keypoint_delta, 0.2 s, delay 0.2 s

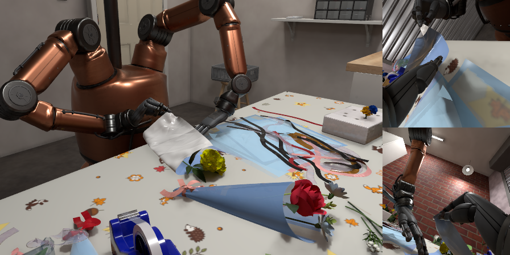R -70 308 956, 96 19 -18, 14 -96 -25, 0, tips 12 36 105, 14 43 105, 6 37 57, -8 35 51. L 55 416 961, -7 100 -6, 79 9 60, 25, tips 46 -87 62, 22 -120 81, 3 -130 85, -15 -121 82. Camera 1148, 0 35 94, 100 -1 0

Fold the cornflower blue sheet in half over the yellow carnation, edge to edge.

R499499501500501500500501500t501510497i501492497m500500501r500500500 L498502501499500497506501502t500500500i500500499m500503503r500501501
